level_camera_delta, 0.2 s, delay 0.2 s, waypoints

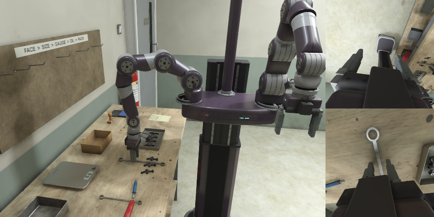R -150 717 1028, -1 100 0, 19 0 98, 37. L 438 369 678, 0 100 0, -98 0 18, 94. Camera 743, 0 39 92, 100 0 0

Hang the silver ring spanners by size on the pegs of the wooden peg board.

R500510497 L501500500500500500500
